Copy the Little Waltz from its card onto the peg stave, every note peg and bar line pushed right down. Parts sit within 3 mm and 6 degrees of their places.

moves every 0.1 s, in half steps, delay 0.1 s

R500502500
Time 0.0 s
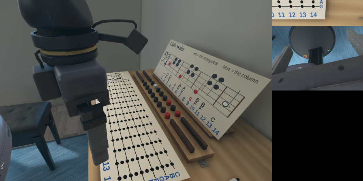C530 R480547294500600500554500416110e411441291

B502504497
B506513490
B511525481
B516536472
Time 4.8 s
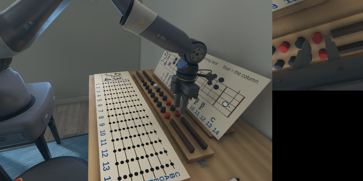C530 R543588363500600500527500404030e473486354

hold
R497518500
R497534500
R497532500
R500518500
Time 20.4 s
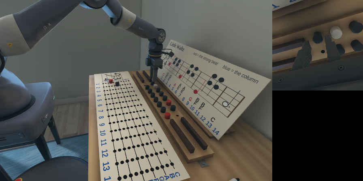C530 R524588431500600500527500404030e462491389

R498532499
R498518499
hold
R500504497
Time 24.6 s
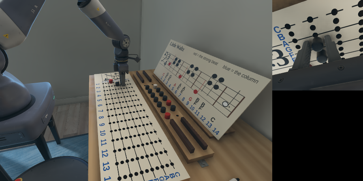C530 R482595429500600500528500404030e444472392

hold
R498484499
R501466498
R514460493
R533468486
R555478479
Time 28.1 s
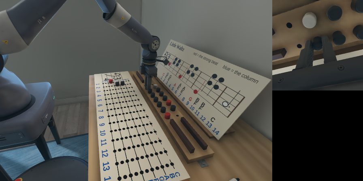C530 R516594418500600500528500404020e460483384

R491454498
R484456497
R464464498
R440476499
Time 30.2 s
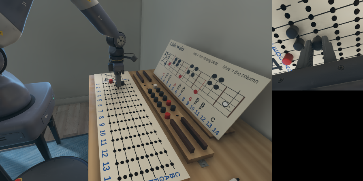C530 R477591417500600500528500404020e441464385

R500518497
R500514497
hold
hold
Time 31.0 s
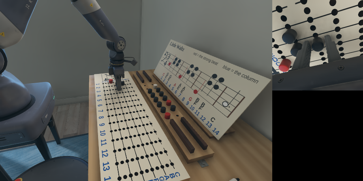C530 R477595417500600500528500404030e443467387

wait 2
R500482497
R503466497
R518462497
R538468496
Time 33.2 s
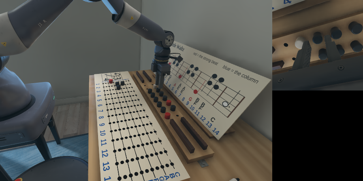C530 R530588412500600500528500404030e465486379

R498532499
R498518499
R498508499
hold
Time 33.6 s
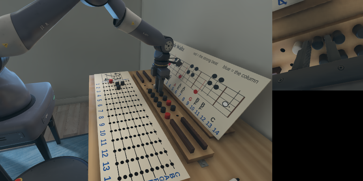C530 R530594412500600500527500404030e467490380

R498502499500500500470
hold
R498500499
hold
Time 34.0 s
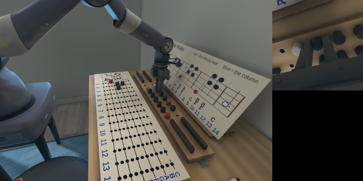C530 R530594412500600500527500404021e467490380

hold
hold
R498484499
R497466497
R492456501
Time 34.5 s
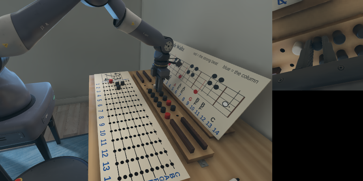C530 R530593412500600500527500404020e466489380

R482456503
R458464506
R431476509
R408490515
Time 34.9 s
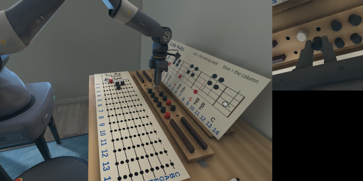C530 R525583412500600500527500404020e462481379

R393498516
R391500516
R389502518
R402508516
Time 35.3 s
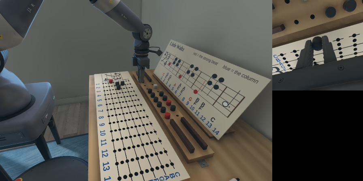C530 R503582416500600500527500404020e450469381

R421514511
R447528507
R469538505
R486530501
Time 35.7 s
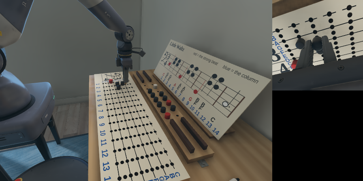C530 R486585419500600500527500404020e443465384

hold
hold
hold
R500510497
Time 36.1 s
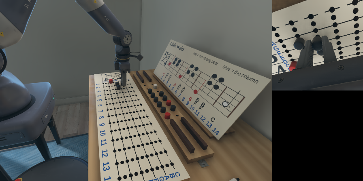C530 R484589419500600500527500404020e443466385

R500518497
R500522500
R500520500
R498518499
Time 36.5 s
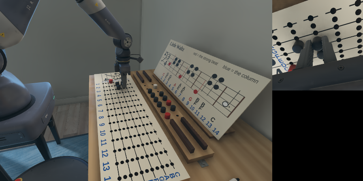C530 R484592419500600500527500404020e445468386

R498514499
R500508497
hold
hold
R498506499501500498510
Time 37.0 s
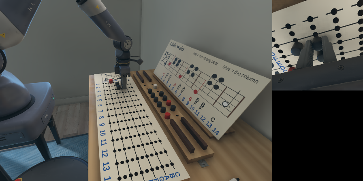C530 R484594419500600500527500404020e446469387

hold
hold
R500500497
hold
hold
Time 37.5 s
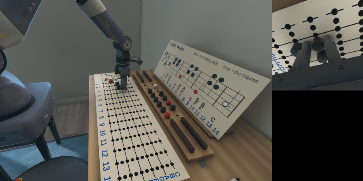C530 R485595419500600500527500404030e446469387

hold
R498482499
R498466499
R503462503500508500500
R506470508500516500500
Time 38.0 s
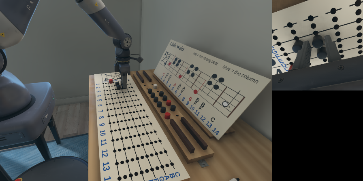C530 R484591419501600500527500404030e444467386

R513478516500526500500
R516486522500534500500
R517494526500536500500
R517498526500536500500
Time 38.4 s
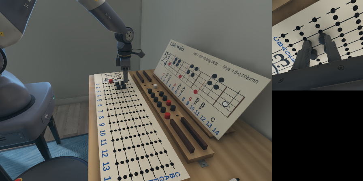C530 R487585423500600500508500400030e443466386

R519500527500538500500
R519502527500538500500
R517502526500536500500
R517502526501536498500
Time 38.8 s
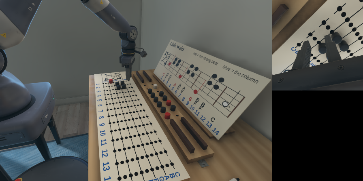C530 R491585429500600500480500402030e445470389

R519500527501538498500
R519500527500538500500
R517502526500536500500
R517502526501538498500
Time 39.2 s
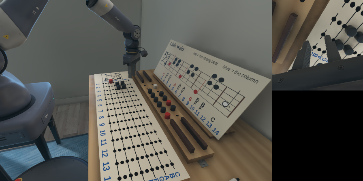C530 R495585436500600500453500412030e447474392

R520500525501538498500
R519500524500536500500
R519502527500536500500
R517500526500536500500
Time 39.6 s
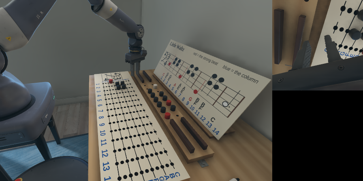C530 R500585442500600500430500429030e449479395

R519500527501538498500
R517502526501538498500
R516504524500536500500
R514508520500536500500
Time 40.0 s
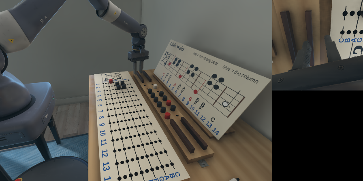C530 R504585448500600500413500451030e451485398

R511512515501530498500
R506514508501520498500
R502510504500510500500
R500504500
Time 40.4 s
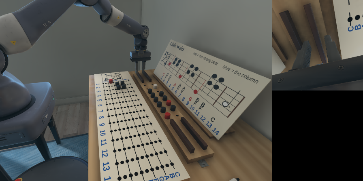C530 R506588452500600500404500472030e453490400

hold
hold
R500518497
R500534497
R500532497
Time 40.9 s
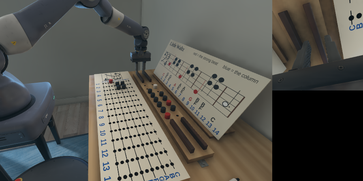C530 R506589452500600500404500473030e453491401

R498520499
hold
hold
R500500497501500498470
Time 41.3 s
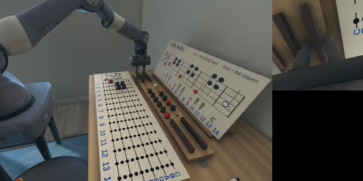C530 R506594452500600500404500473030e454494402

hold
hold
hold
R498500499
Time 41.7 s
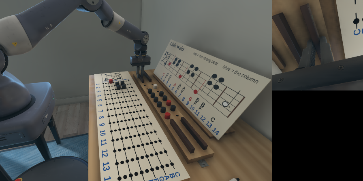C530 R506594452500600500404500473012e454493402

hold
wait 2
R500484497
R500466497
R498454496500492500500
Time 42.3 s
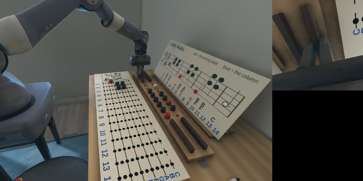C530 R506593452501600500404500473011e453493401

R494454492500484500500
R487464481500474500500
R481478470499466502500
R476490463499464502500
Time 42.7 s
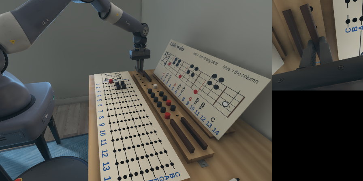C530 R505584450501600500408501462011e451486399

R472496460500464500500
R470500455500462500500
R470500455500462500500
R470500455502462501500
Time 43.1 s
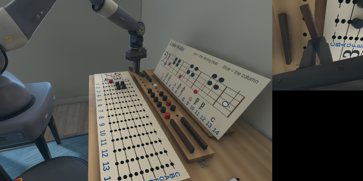C530 R500582442501600500422500437011e448477394

R470500455500464503500
R470500455499464502500
R470500455500462500500
R471500457500464500500
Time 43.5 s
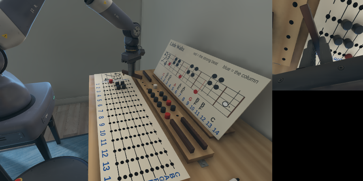C530 R493582432500600500443500418011e445470389

R470502455500464500500
R470502455500462500500
R470500455500462500500
R471500457500464500500
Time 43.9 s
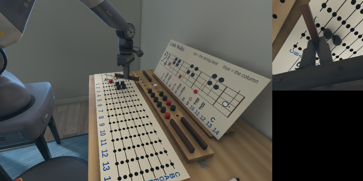C530 R487582423500600500469500405011e442465385

R470500455500464500500
R470500455499462502500
R471502457499462502500
R475506462500464500500
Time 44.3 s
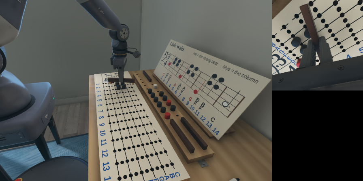C530 R481582413500600500496500400011e439460380

R479514469500466500500
R486530477500470500500
R491540487500478500500
R495528493500490500500
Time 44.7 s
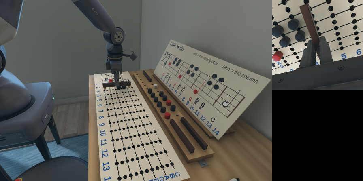C530 R477586407500600500522500403011e439459378

hold
hold
hold
R500510500
R498520499
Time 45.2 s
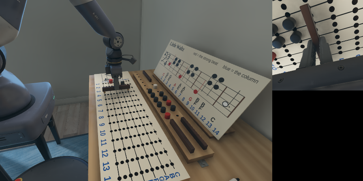C530 R476589406500600500527500404011e440460379

R500524497
R500522497
R498518499
R498514499
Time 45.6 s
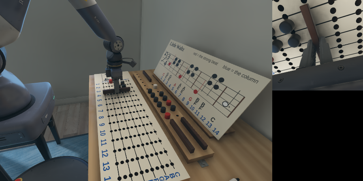C530 R476593406501600500527500404011e442463381

hold
hold
R498506499502500501519
hold
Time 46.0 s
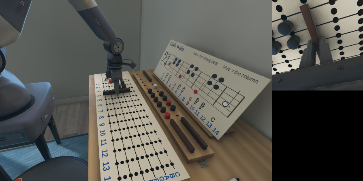C530 R476594406500600500527500404011e443463381

hold
hold
hold
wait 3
R498482499
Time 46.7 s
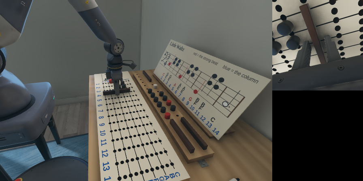C530 R476595406500600501527501404030e444464381

R503466497
R516462490
R536468483
R562478474
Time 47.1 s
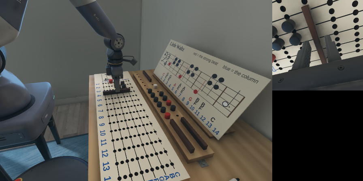C530 R478589405500600501527501404030e441461378

R583486466
R595494460
R601500460
R602502459
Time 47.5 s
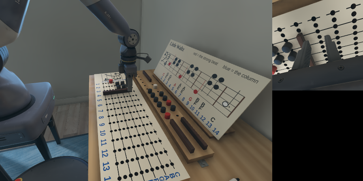C530 R495585399500600501527501404030e448463373

R601502460
R602500459498500499500
R599502459
R591504462
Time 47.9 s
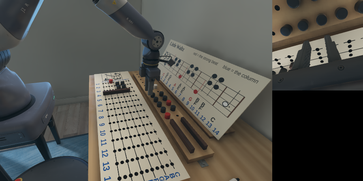C530 R518585390499600500527501404030e459471368

R580508466
R559512474
R538516483
R517510493
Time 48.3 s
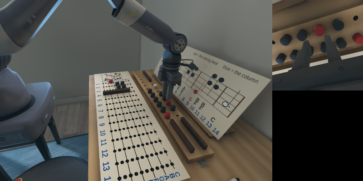C530 R536586383500600500527500404030e468482364

R504504498
hold
hold
hold
hold
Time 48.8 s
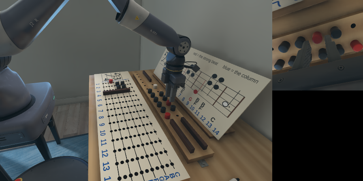C530 R538588383500600500527500404030e470484364

R497500500
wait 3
R498520499
R498536499
R498532499
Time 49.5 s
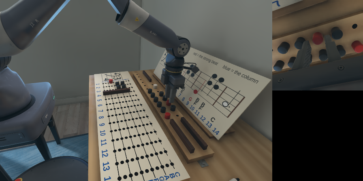C530 R538590383500600500527500404030e470485364

R500518500
R498508499
R498504499
hold
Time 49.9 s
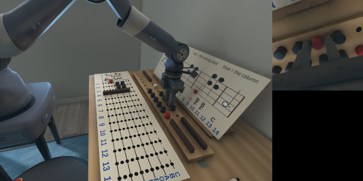C530 R538594383500600500527500404030e471487365

R498500499500500500470
hold
hold
hold
hold
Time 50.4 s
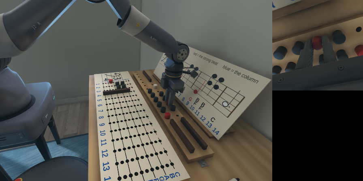C530 R538594383500600500527500404020e471487365

hold
R498484499
R497466500
R492454501
R482456503
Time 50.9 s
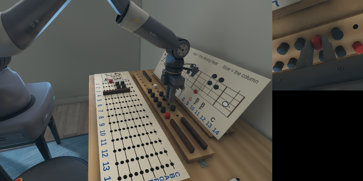C530 R537589383500600500527500404020e470485365

R458464506
R431478509
R407488512
R395498515
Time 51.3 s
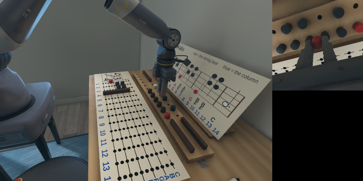C530 R526582385500600500527500404020e463475365

R391502516
R391502516
R389500515
R386500515
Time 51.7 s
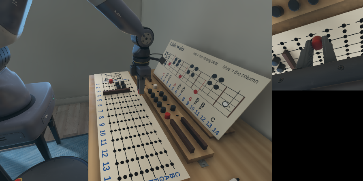C530 R502582388500600500527500404020e451463366

R391502516
R395502515
R407506512
R421514511
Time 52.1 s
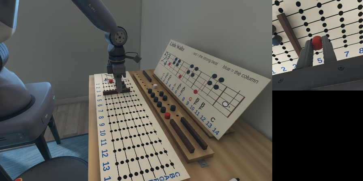C530 R479582391501600500527500404020e439455368

R445530508
R468540504
R486530501
hold
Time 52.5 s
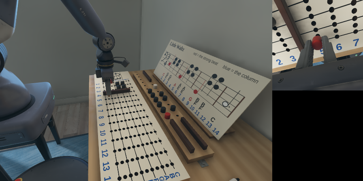C530 R468588393500600500527500404020e437455372

hold
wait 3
R501502498
hold
hold
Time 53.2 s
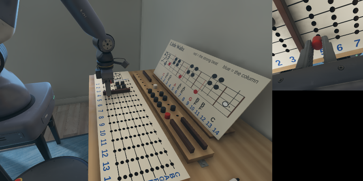C530 R469589393500600500527500404020e437456373

R500502497
hold
R498504499
R498512499
R498520499
R500522497
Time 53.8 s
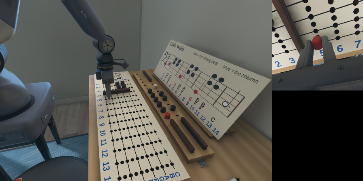C530 R468590393500600500527500404020e438456373

R500522497
R498518499
R498514499
R500508500
